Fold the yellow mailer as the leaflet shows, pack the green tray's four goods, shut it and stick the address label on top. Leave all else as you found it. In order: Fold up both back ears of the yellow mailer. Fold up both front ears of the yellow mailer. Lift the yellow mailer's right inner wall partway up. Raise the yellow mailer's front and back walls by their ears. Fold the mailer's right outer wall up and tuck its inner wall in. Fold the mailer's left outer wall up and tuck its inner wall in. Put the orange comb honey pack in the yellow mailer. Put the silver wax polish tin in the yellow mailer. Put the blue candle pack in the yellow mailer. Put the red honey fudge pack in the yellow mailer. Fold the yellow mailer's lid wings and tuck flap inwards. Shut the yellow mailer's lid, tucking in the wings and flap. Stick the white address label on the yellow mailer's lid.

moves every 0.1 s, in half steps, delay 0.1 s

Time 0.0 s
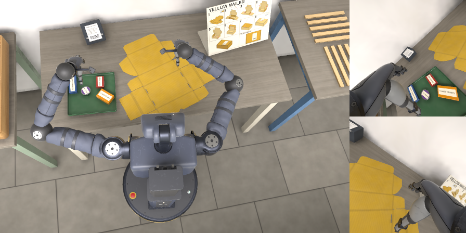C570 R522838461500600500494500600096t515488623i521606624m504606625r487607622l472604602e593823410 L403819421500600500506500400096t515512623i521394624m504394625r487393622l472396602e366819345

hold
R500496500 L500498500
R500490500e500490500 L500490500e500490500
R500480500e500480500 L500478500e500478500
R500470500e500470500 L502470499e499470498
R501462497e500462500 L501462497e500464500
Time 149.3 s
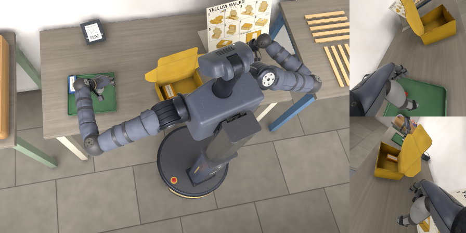C570 R600841455501600498402501517049t515503625i515590626m506544574r490540566l479539560e682803402 L425857415501600500437500422076t515499624i521408625m504408625r487407622l473407608e431800325

L397512530499468503500
L397512530501468502500
L404512527500470500500
L442508518498482501500
L481502507499494503500
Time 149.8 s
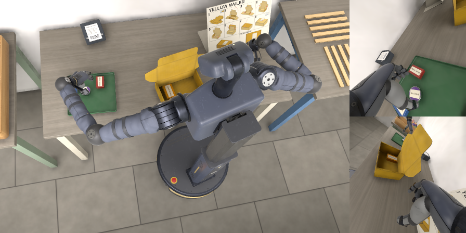C570 R600841455501600498402501517049t515503625i515590626m506544574r490540566l479539560e682803402 L397861423501600500462500407076t515499624i521408625m504408625r487407622l473407608e431807339

hold
hold
hold
hold
L500536500r500499500
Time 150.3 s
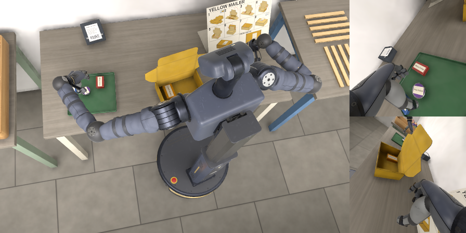C570 R600841454501600498402501517049t515503625i515590626m506544574r490540566l479539560e682803402 L395861424500600500465500406076t515499624i521408625m504408625r487407622l473407608e431807341

L501568497
L502570499
L500552500
L500544500
L500538500
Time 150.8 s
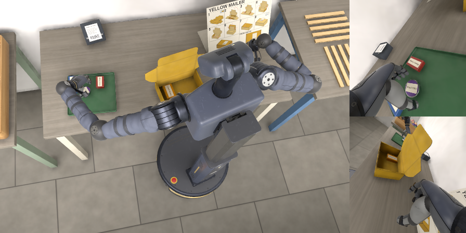C570 R600841455501600498402501517049t515503625i515590626m506544574r490540566l479539560e682803402 L395874424500600499465500406076t515499624i521408625m504408625r487407622l473407608e434812344

L500524500
hold
hold
Lt500496500i500504500m500504500r500504500l500505501
Li500505500m500505500
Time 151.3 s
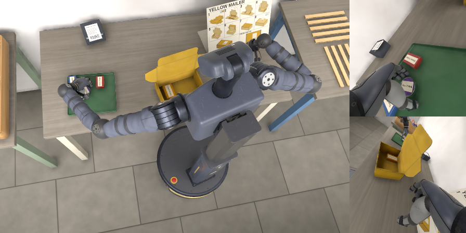C570 R600841455501600498402501517049t515503625i515590626m506544574r490540566l479539560e682803402 L395880424500600499465500406076t515499624i521408625m504408625r487407622l473407608e435814346

Lt500496500i500505500m500505500r500505500l500505501
Lt500496500i500505500m500505500r500505500l499501499
Lt500496500i500505500m500505500r500505500l499499499
Lt500496500i500505500m500505500r500505500l499497498
Lt500496500i500505500m500505500r500505500
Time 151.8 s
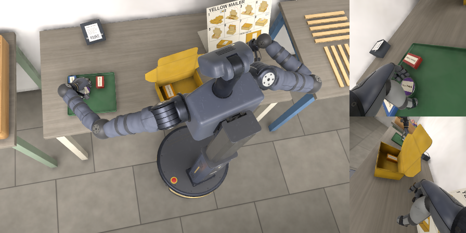C570 R600841455501600498402501517049t515503625i515590626m506544574r490540566l479539560e682803402 L395880424500600499465500406062t515493624i521415625m504415625r487414622l474418611e435814346

Lt500496500i500505500m500505500r500505500l499496498
Lt500496500i500505500m500505500r500505500l499492498
Lt500495500i501505500m500505500r500505500
Lt500496500i501505500m500505500r500505500
Lt500499500i500501500m500501500r500506500
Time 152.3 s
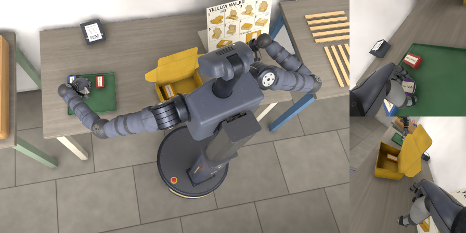C570 R600841455501600498402501517049t515503625i515590626m506544574r490540566l479539560e682803402 L395880424500600499465500406050t515488624i521423625m504422625r487422622l473412610e435814346

Lt501495500i500501500
Lt501490499i499503499m500501499
Lt501487499i500505499m500503499
hold
Li500507499m500505499r500502500
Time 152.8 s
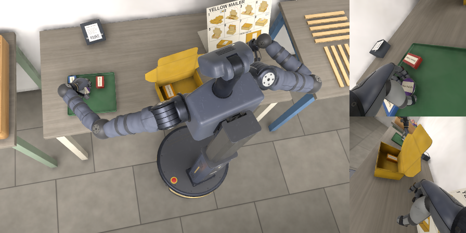C570 R600841455501600498402501517049t515503625i515590626m506544574r490540566l479539560e682803402 L395880424500600499465500406048t515486624i521423625m504422625r487428622l473410609e435814346

Li499508499m500506499
hold
L500492500m500505499
L502454499
L509416496
L537414485500510500500e482458442
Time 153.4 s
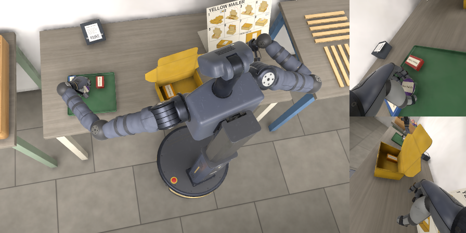C570 R600841455501600498402501517049t515503625i515590626m506544574r490540566l479539560e682803402 L395873424500600500465500406047t515486625i521424625m504423625r487429622l473410609e434813345

L569438472500520500500
L589464465500526500500t499488498i500507499
L599480460499528498500
L600486460499530498500
L600486460501530497500
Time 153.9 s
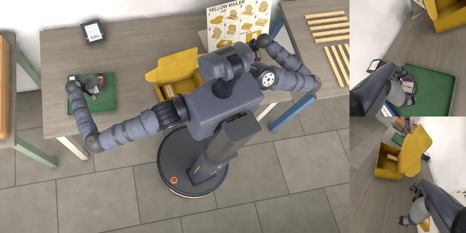C570 R600841455501600498402501517049t515503625i515590626m506544574r490540566l479539560e682803403 L416860415499600499447499416047t514486624i521424625m504423625r487429622l473410609e432803327

L600486460501530497500
L600486460499530498500
L599486462500528500500
L599488462500528500500e492438482
L600488460499530498500
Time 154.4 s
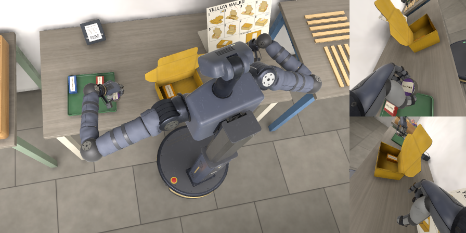C570 R600841455501600498402501517049t515503625i515590626m506544574r490540566l479539560e682803403 L443857405499600500425499433047t514486624i521424625m504423625r487429622l473410609e431790316

L600486460499530498500e495454494
L600486460499528498500e508500483
L599486462501528497500e514530482
L600488473502526499500e507532501
L601490490500522500500t501488499e507560514
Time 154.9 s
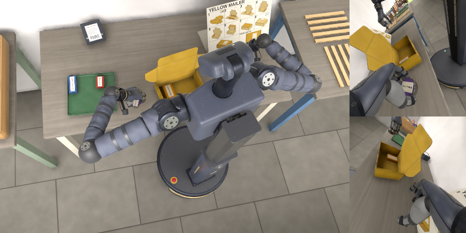C570 R600841455501600498402501517049t515503625i515590626m506544574r490540566l479539560e682803402 L471853394500600500410500456047t514486624i521424625m504423625r487429622l473410609e431783313

L603494512499514498500e520610528
L603496531e532636549
L599498542e539634570
L597498547e547622586
L598500549
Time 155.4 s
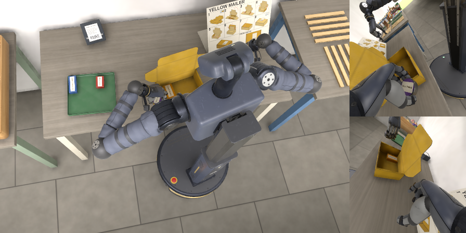C570 R600841454501600498402501517049t515503625i515590626m506544574r490540566l479539560e682803403 L499852400500600500407500464047t514486624i521424625m504423625r487429622l473410609e437811323

L598500549
L597500547
L596500545
L588514541
L572524535
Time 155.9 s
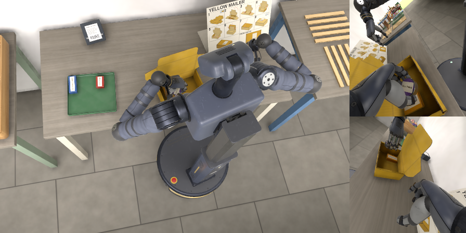C570 R600841455501600498402501517049t515503625i515590626m506544574r490540566l479539560e682803402 L525853413500600500407500464047t514486624i521424625m504423625r487429622l473410609e454835350

L541518521e540524523
L513506505
hold
hold
L500532500
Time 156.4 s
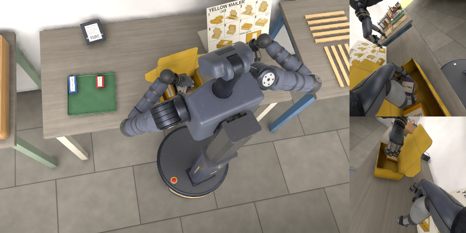C570 R600841454501600498402501517049t515503625i515590626m506544574r490540566l479539560e682803402 L533856417500600500407500464047t514486624i521424625m504423625r487429622l473410609e462840357

L504564500
L504576498
L499570498
L499560498
L500548500
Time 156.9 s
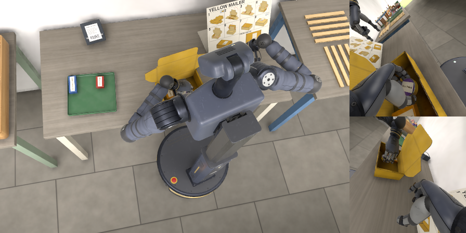C570 R600841455501600498402501517049t515503625i515590626m506544574r490540566l479539560e682803402 L533873417500600500407500464047t514486624i521424625m504423625r487429622l473410609e463841350

L501536502
L500526500t501491499i500505499m501504499
L499514498t500497500i500502500m500501500
Lt500501500i500499500m500499500r500499500l500499500
L500500500t500502500i500498500m500498500r500497500l500498499
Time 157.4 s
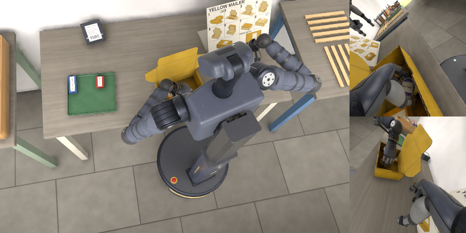C570 R600841455501600498402501517049t515503625i515590626m506544574r490540566l479539560e682803402 L533880416500600500407500464049t515487624i521423625m504423625r487429622l473410609e464842347

Lt500503500i500497500m500497500r500496500l500496499
Lt500504500i500496500m500496500r500495500l500495498
Lt500505500i500492500m500492500r500487500l499494497
Lm500494500r500487500l500498499
Lr500491500l500501501
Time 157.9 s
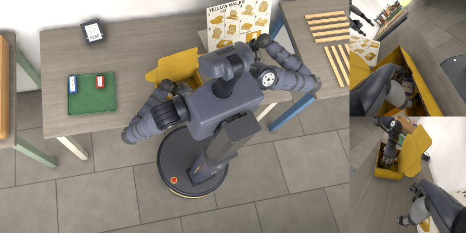C570 R600841455501600498402501517049t515503625i515590626m506544574r490540566l479539560e682803402 L533880417500600500407500464061t515492624i521416625m504415625r487418622l472405607e464842347

Ll500504502
Ll500505502
Ll500504501
hold
hold
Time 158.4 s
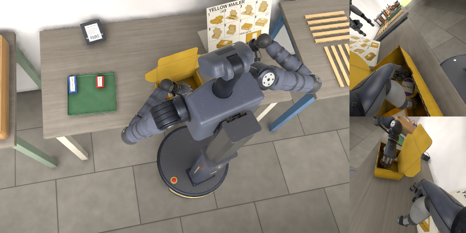C570 R600841455501600498402501517049t515503625i515590626m506544574r490540566l479539560e682803402 L533880417500600500407500464065t515494624i521414625m504414625r487413622l473411609e464842347

L500456500
L500410500i500501500r500502500l499499499
L497392499t501495500i500503500m500501500e493494536
L489398496t500498500i500501500e491492537
L466414483t500496500i500503500m500502500e470480516
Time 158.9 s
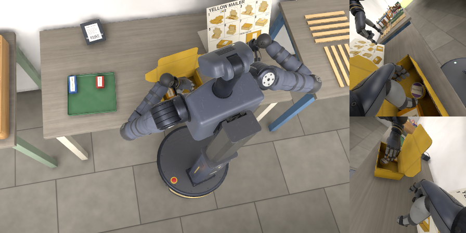C570 R600841455501600498402501517049t515503625i515590626m506544574r490540566l479539560e682803402 L533862416500600500407500464061t515491624i521416625m504414625r487415622l473416611e462841352

L440436471t500501500i500499500m500501500e449466484
L418464461i500499500e437454446
L407488457t500501500e433442419
L404500455e435430404
L404500455e441418402
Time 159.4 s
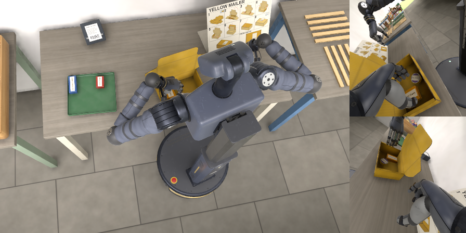C570 R600841455501600498402501517049t515503625i515590626m506544574r490540566l479539560e682803402 L513850407500600500407500464061t515491624i521415625m504415625r487415622l473416611e449831344

L404502455
L404502456
L401502463
L402504471498498501500
L420504485498486501500e478396462
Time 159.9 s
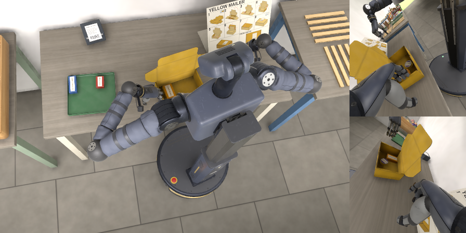C570 R600841454501600498402501517049t515503625i515590626m506544574r490540566l479539560e682803402 L487850396500600500407500464061t515491624i521415625m504415625r487415622l473416611e435803319

L440504499501472502500e486412475
L452504507501466502500e500452480
L456504510500464500500e518506472
L455504512500464500500e524530467
L454504515498464501500e520528473
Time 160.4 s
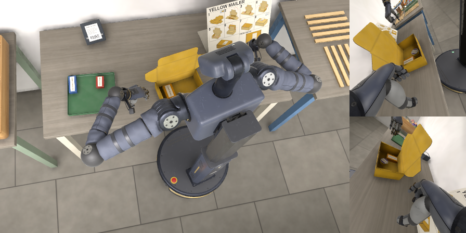C570 R600841455501600498402501517049t515503625i515590626m506544574r490540566l479539560e682803402 L471851397500600500420500440061t515491624i521415625m504415625r487415622l473416611e433786310

L453504518498464501500e515520484
L454506519500464500500e513516485
L456506519501464502500
L456504519501462502500
L456504519500462500500
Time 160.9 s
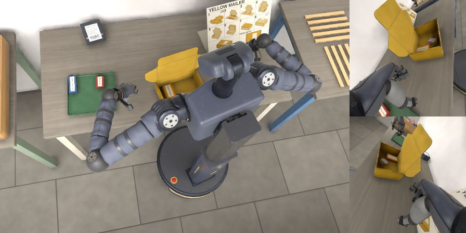C570 R600841455501600498402501517049t515503625i515590626m506544574r490540566l479539560e682803402 L459852402500600500445500416061t515491624i521415625m504415625r487415622l473416611e437792305

L454506519500464500500
L454506519500464500500
L454504519500464500500
L456504519500464500500
L456504519501464502500
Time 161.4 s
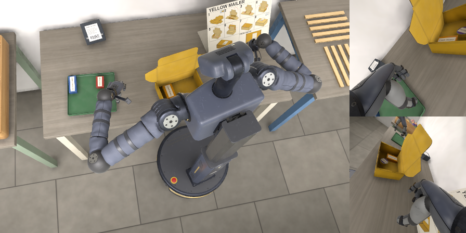C570 R600841455501600498402501517049t515503625i515590626m506544574r490540566l479539560e682803402 L446854407501600500478500403061t515491624i521415625m504415625r487415622l473416611e438794305

L456504519501464502500e496506511
L454504519500464500500
L454504519500464500500
L454504519500464500500
L453504518500464500500
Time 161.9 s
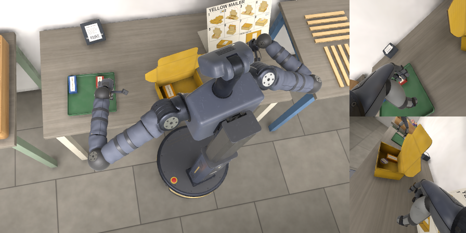C570 R600841455501600498402501517049t515503625i515590626m506544574r490540566l479539560e682803402 L433855412501600500512500401061t515491624i521415625m504415625r487415622l473416611e437797308

L454504519500464500500
L454506519499464503500
L454504519499464503500
L454504519500464500500
L453504518500464500500
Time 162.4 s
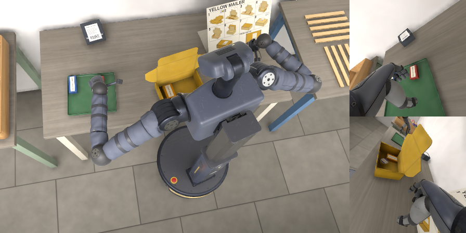C570 R600841455501600498402501517049t515503625i515590626m506544574r490540566l479539560e682803402 L422856417500600500542499409061t515491624i521415625m504415625r487415622l473416611e438806315

L453504518500464500500
L453506518501464502500
L454506519501464502500
L454504519500464500500
L453504518500464500500
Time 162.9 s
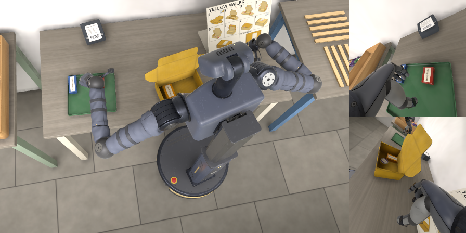C570 R600841455501600498402501517049t515503625i515590626m506544574r490540566l479539560e682803402 L408858423501600500573500431061t515491624i521415625m504415625r487415622l473416611e439815325

L453504518498464501500
L454504519498464501500
L454504519501462502500
L451506518501462502500
L453506518500464500500
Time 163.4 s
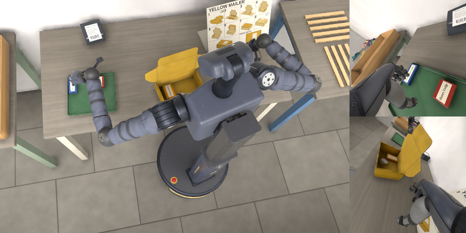C570 R600841455501600498402501517049t515503625i515590626m506544574r490540566l479539560e682803402 L395859428501600500592500461061t515491624i521415625m504415625r487415622l473416611e441821339

L453504518500464500500
L453504518501464502500
L453504518499464503500
L453504518498464501500
L451504518500464500500
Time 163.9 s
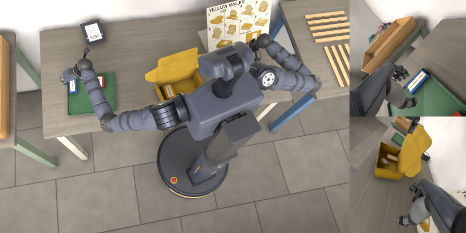C570 R600841455501600498402501517049t515503625i515590626m506544574r490540566l479539560e682803402 L381860432500600500600500495061t515491624i521415625m504415625r487415622l473416611e442823356

L456504519501466502500
L474502510501480502500
hold
hold
L500498500500500500500
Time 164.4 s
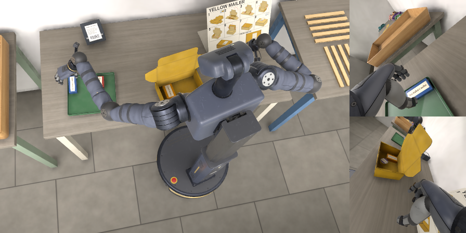C570 R600841455501600498402501517049t515503625i515590626m506544574r490540566l479539560e682803402 L374861435500600500599500514061t515491624i521415625m504415625r487415622l473416611e442819370

hold
hold
hold
hold
L501542497500498500500i500501500
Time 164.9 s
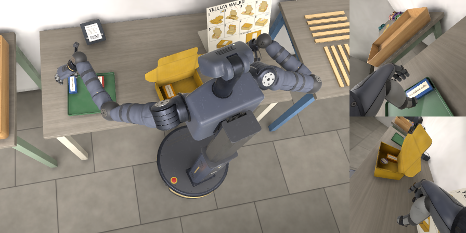C570 R600841455501600498402501517049t515503625i515590626m506544574r490540566l479539560e682803402 L374861435500600500599500514061t515491624i521415625m504415625r487415622l473416611e442819370

L501582497500496500500
L502582499
L503556501
L513530500
L522508501
